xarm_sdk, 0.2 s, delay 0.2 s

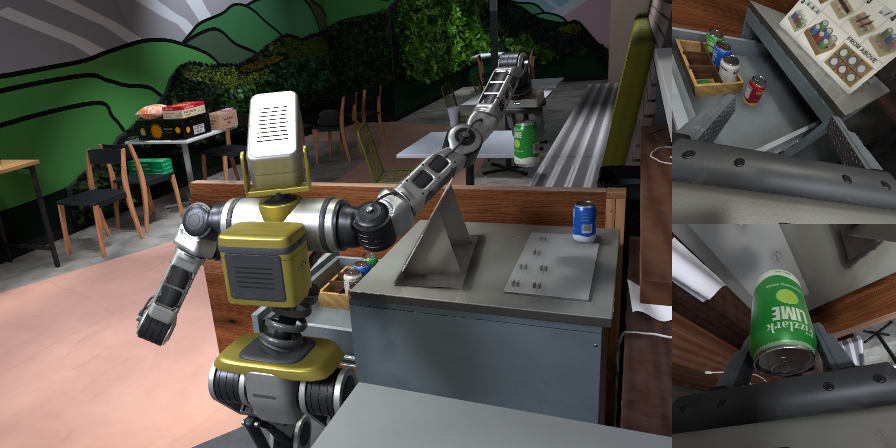R 554 -518 628, 37 -15 -91, 37 93 0, 65. L 337 230 321, 60 -73 -33, -69 -68 25, 110. Base. Camera -1167 -630 950, 88 36 -31, 35 -93 -10
right.set_servo_cartesian([554.4, -517.9, 628.3, -179.8, 23.8, 158.5])
right.set_gripper_position(502)
left.set_servo_cartesian([337.4, 230.3, 320.6, 142.5, -65.7, -10.4])
left.set_gripper_position(850)
base.move(0.0, 0.0, 0.0)

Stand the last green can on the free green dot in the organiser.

right.set_servo_cartesian([554.5, -516.6, 629.9, -179.8, 23.8, 158.4])
right.set_gripper_position(424)
left.set_servo_cartesian([337.1, 231.3, 320.8, 142.5, -65.8, -10.4])
base.move(0.0, 0.0, 4.6)
